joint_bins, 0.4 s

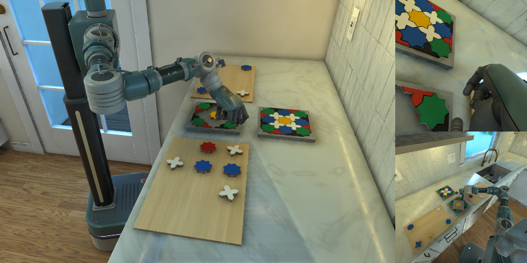R joints 78 85 -79 115 53 -79 75, 489 -421 49, 0 -1 -100, 75 -66 1, 23, tips 16 20 107, 17 73 108, 6 44 74, -10 40 66, -21 39 59. Torso joints 668. Base. Camera 246 -1253 610, 13 81 -57, 99 -16 -1

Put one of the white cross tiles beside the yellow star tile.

123 157 134 104 146 159 84 55 128 129 127 128 124 128 128 128 127 128 128 127 128 128 127 128 128 128 128
